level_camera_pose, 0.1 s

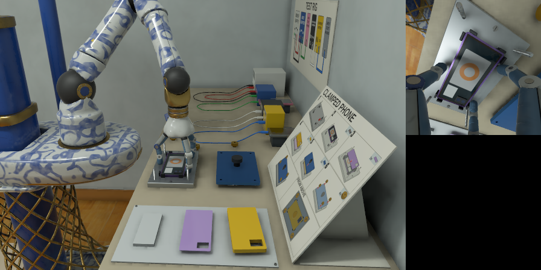R -74 473 934, 1 100 -1, 100 -1 -7, 102, tips 0 -63 147, 49 29 147, -50 29 147. Base. Camera 505, 0 38 92, 100 1 0
R482618484501600499600499493102t500500500i500500500m500500500 B500500500

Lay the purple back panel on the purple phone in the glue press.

R482618484501600499600499493101t500503500i502501500m499501500
